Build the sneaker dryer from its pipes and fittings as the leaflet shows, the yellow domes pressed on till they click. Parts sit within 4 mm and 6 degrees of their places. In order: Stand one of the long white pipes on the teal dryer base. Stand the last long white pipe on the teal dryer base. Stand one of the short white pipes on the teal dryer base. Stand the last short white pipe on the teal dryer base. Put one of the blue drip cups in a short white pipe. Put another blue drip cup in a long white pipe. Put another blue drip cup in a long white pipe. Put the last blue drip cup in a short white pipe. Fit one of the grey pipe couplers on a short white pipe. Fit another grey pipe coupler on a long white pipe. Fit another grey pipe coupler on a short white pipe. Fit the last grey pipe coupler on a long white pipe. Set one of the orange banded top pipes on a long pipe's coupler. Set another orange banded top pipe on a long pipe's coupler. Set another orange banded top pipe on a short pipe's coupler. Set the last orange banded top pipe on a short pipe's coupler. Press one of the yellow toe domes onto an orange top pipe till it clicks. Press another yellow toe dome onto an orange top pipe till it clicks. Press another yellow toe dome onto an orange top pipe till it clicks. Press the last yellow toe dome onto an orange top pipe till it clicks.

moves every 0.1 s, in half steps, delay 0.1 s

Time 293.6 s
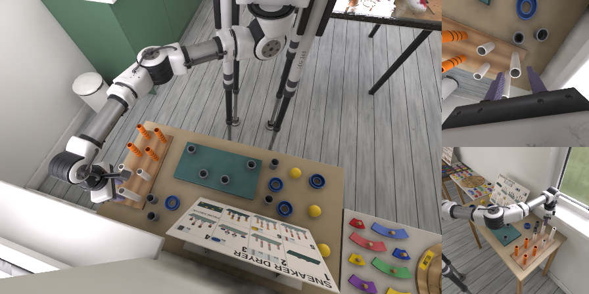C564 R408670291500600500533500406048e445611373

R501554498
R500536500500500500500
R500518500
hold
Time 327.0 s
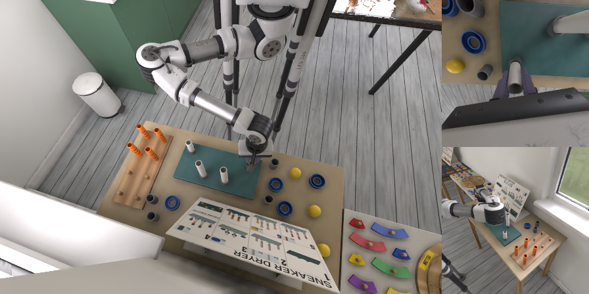C564 R521682323500600500400500501024e446605371

R500524500
R500524500
R500522500
R500522500
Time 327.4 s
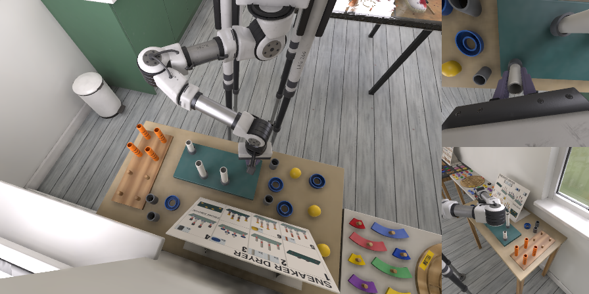C564 R521688323500600500400500501024e446608370

R500514500
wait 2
R500504500500500500523
R500502500
hold
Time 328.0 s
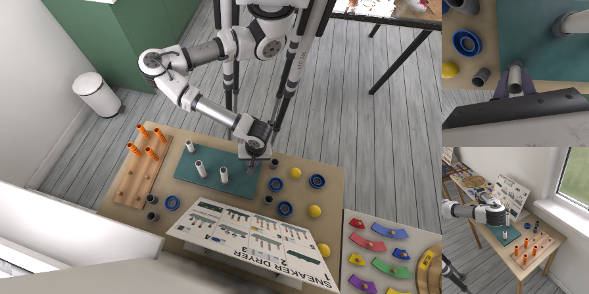C564 R521689324500600500400500501024e446609370

R500500500
hold
hold
hold
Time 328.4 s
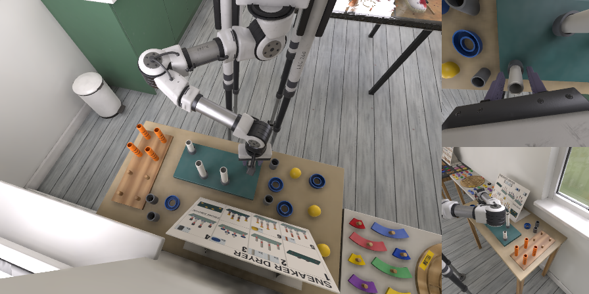C564 R521689324500600500400500501047e446609370

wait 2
R500478500
R500454500
R501426498500502500500
R507414493
